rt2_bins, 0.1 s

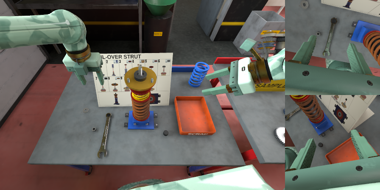R 400 -294 314, 41 57 -71, 82 -58 1, 70. L 524 123 275, 1 1 -100, -17 -98 -1, 62. Base. Head -10 53. Camera 147 -13 645, 59 -11 -80, -17 -98 0

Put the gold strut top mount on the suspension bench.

0 128 128 128 128 128 128 93 124 117 143 128 128 128 112 128 128 128 128 128
